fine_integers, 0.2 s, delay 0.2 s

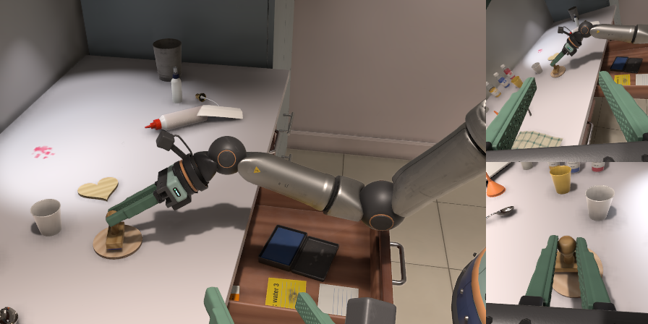R 689 -301 194, 88 18 -44, 11 -98 -19, 22. L 440 112 425, 28 -92 -27, -94 -20 -29, 80. Camera 452 461 815, 1 -83 -55, -100 -1 0
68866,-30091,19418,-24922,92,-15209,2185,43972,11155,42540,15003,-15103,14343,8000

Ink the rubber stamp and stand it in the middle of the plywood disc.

68738,-30343,18697,-24917,99,-15214,0,43963,11151,42541,14996,-15106,14344,8000
